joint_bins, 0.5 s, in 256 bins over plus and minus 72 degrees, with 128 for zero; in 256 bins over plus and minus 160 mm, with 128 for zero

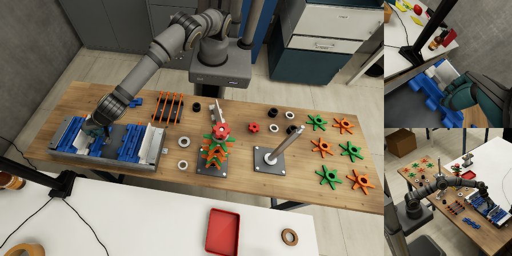R joints 19 61 -18 51 -26 53 75, 557 -368 58, -2 -7 -100, 4 -100 7, 3, tips 13 32 104, 17 47 105, 3 47 106. Torso joints 494. Base. Camera 818 16 652, -50 -8 -86, -15 99 0

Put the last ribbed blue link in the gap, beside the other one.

128 128 128 128 128 128 128 37 128 123 128 128 133 128 128 133 127 128 128 128 128
